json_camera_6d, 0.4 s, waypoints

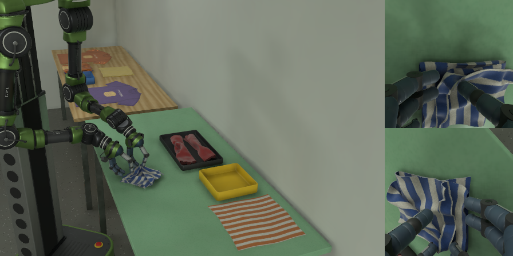R -298 193 1850, 44 84 32, -84 26 48, 38, tips 0 -28 145, 12 27 147, -12 27 147. L -246 168 1915, 18 96 23, 89 -6 -45, 22, tips 0 19 144, 12 -20 146, -12 -19 146. Base. Camera 1014, 3 -90 -43
{"right": {"position": [-0.298, 0.193, 1.850], "rotation": [-0.313, 0.481, -0.819, -0.839, 0.263, 0.476], "gripper": 0.038, "thumb": [0.000, -0.028, 0.145], "index": [0.012, 0.027, 0.147], "middle": [-0.012, 0.027, 0.147]}, "left": {"position": [-0.246, 0.168, 1.915], "rotation": [0.420, -0.287, 0.861, 0.890, -0.057, -0.453], "gripper": 0.022, "thumb": [0.000, 0.019, 0.144], "index": [0.012, -0.020, 0.146], "middle": [-0.012, -0.019, 0.146]}, "base": [0.000, 0.000, 0.000]}

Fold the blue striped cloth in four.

{"right": {"position": [-0.299, 0.193, 1.849], "rotation": [-0.313, 0.481, -0.819, -0.839, 0.263, 0.476], "gripper": 0.038, "thumb": [0.000, -0.027, 0.146], "index": [0.012, 0.027, 0.147], "middle": [-0.012, 0.028, 0.147]}, "left": {"position": [-0.247, 0.167, 1.915], "rotation": [0.428, -0.283, 0.858, 0.885, -0.063, -0.462], "gripper": 0.015, "thumb": [0.000, 0.017, 0.145], "index": [0.012, -0.016, 0.146], "middle": [-0.012, -0.015, 0.147]}, "base": [0.000, 0.000, 0.000]}
